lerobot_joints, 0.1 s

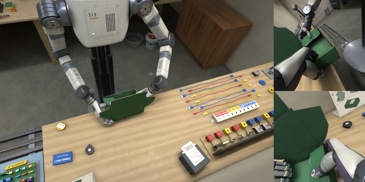R joints -26 7 -13 102 50 -23 25, 380 -49 60, 22 86 -46, 93 -33 -18, 96, tips 15 -8 123, 21 106 124, 4 106 125, -13 107 121, -29 105 102. L joints -1 39 -32 100 74 -61 -73, 336 152 32, -1 -9 -100, 1 100 -9, 29, tips 15 -25 124, 21 -69 125, 4 -69 125, -12 -68 122, -27 -70 109. Torso joints 847. Base. Camera 874 -139 1002, -52 26 -81, 35 93 7
{"right_j1.pos": -25.8, "right_j2.pos": 7.3, "right_j3.pos": -12.8, "right_j4.pos": 102.2, "right_j5.pos": 50.4, "right_j6.pos": -22.5, "right_j7.pos": 24.6, "right_grip.pos": 100, "right_thumb_x.pos": 15.4, "right_thumb_y.pos": -8.0, "right_thumb_z.pos": 122.7, "right_index_x.pos": 20.6, "right_index_y.pos": 106.2, "right_index_z.pos": 123.7, "right_middle_x.pos": 4.2, "right_middle_y.pos": 106.0, "right_middle_z.pos": 125.2, "right_ring_x.pos": -12.8, "right_ring_y.pos": 106.9, "right_ring_z.pos": 121.2, "right_little_x.pos": -28.6, "right_little_y.pos": 104.6, "right_little_z.pos": 102.1, "left_j1.pos": -0.5, "left_j2.pos": 39.0, "left_j3.pos": -32.4, "left_j4.pos": 100.5, "left_j5.pos": 73.5, "left_j6.pos": -60.7, "left_j7.pos": -73.2, "left_grip.pos": 31, "left_thumb_x.pos": 15.2, "left_thumb_y.pos": -24.7, "left_thumb_z.pos": 124.1, "left_index_x.pos": 20.9, "left_index_y.pos": -68.9, "left_index_z.pos": 125.3, "left_middle_x.pos": 3.7, "left_middle_y.pos": -69.3, "left_middle_z.pos": 125.0, "left_ring_x.pos": -12.3, "left_ring_y.pos": -68.0, "left_ring_z.pos": 121.9, "left_little_x.pos": -27.2, "left_little_y.pos": -70.1, "left_little_z.pos": 109.1, "t1.pos": 847.3, "forward.pos": 0.0, "left.pos": 0.0, "turn_left.pos": 0.0}

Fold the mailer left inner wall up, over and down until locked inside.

{"right_j1.pos": -25.8, "right_j2.pos": 7.4, "right_j3.pos": -12.9, "right_j4.pos": 102.1, "right_j5.pos": 50.5, "right_j6.pos": -22.3, "right_j7.pos": 24.4, "right_grip.pos": 100, "right_thumb_x.pos": 13.1, "right_thumb_y.pos": -7.3, "right_thumb_z.pos": 122.6, "right_index_x.pos": 20.4, "right_index_y.pos": 107.1, "right_index_z.pos": 123.7, "right_middle_x.pos": 4.2, "right_middle_y.pos": 106.2, "right_middle_z.pos": 125.2, "right_ring_x.pos": -12.7, "right_ring_y.pos": 106.9, "right_ring_z.pos": 121.2, "right_little_x.pos": -28.8, "right_little_y.pos": 103.9, "right_little_z.pos": 102.6, "left_j1.pos": -1.2, "left_j2.pos": 41.4, "left_j3.pos": -31.9, "left_j4.pos": 107.9, "left_j5.pos": 69.3, "left_j6.pos": -62.1, "left_j7.pos": -64.4, "left_grip.pos": 21, "left_thumb_x.pos": 15.8, "left_thumb_y.pos": -32.8, "left_thumb_z.pos": 122.5, "left_index_x.pos": 20.9, "left_index_y.pos": -63.5, "left_index_z.pos": 124.3, "left_middle_x.pos": 3.7, "left_middle_y.pos": -65.6, "left_middle_z.pos": 124.5, "left_ring_x.pos": -12.3, "left_ring_y.pos": -65.9, "left_ring_z.pos": 121.9, "left_little_x.pos": -27.2, "left_little_y.pos": -68.0, "left_little_z.pos": 109.1, "t1.pos": 847.3, "forward.pos": -0.1, "left.pos": 0.1, "turn_left.pos": 0.0}
